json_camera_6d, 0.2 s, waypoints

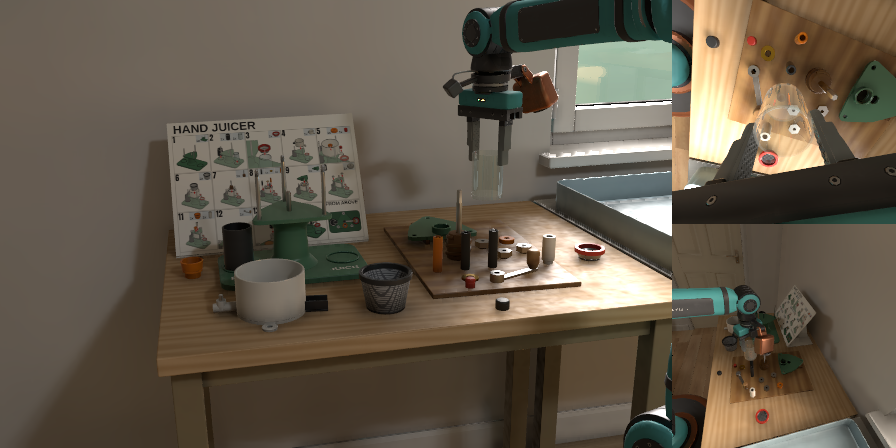R 282 -125 1347, 3 96 29, -65 -20 73, 56. Camera 505, -3 -96 -29
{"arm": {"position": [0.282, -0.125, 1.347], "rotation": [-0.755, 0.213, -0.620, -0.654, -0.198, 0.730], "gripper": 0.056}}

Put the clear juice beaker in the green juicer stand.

{"arm": {"position": [0.208, -0.130, 1.364], "rotation": [-0.772, 0.207, -0.601, -0.635, -0.202, 0.746], "gripper": 0.049}}
